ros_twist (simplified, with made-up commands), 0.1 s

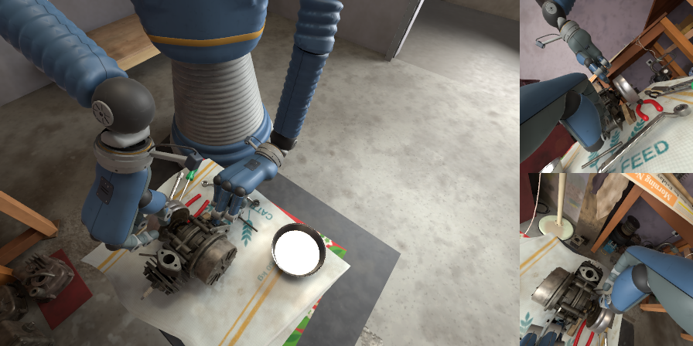R 790 -105 171, -21 10 -97, 71 -66 -23, 3, tips 27 53 197, 30 93 199, 11 70 119, -18 65 106. L 728 28 53, 58 -42 -70, -48 52 -70, 0, tips 37 -70 129, 31 -81 199, 10 -70 119, -18 -65 106. Camera 1040 111 722, -57 6 -82, 9 100 1

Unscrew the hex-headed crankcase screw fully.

right_twist: {linear: {x: 0.009, y: 0.002, z: -0.011}, angular: {x: 0.11, y: 0.13, z: -0.01}}
right_gripper: {position: 0.000}
right_thumb: {thumb_x: -0.007, thumb_y: -0.143, thumb_z: 0.050}
right_index: {index_x: -0.020, index_y: 0.137, index_z: 0.050}
right_middle: {middle_x: 0.000, middle_y: -0.007, middle_z: 0.053}
right_ring: {ring_x: 0.000, ring_y: -0.010, ring_z: 0.050}
left_twist: {linear: {x: 0.000, y: 0.000, z: 0.000}, angular: {x: 0.00, y: 0.00, z: 0.00}}
left_gripper: {position: 0.000}
left_thumb: {thumb_x: 0.000, thumb_y: 0.000, thumb_z: 0.000}
left_index: {index_x: 0.000, index_y: 0.000, index_z: 0.000}
left_middle: {middle_x: 0.000, middle_y: 0.000, middle_z: 0.000}
left_ring: {ring_x: 0.000, ring_y: 0.000, ring_z: 0.000}
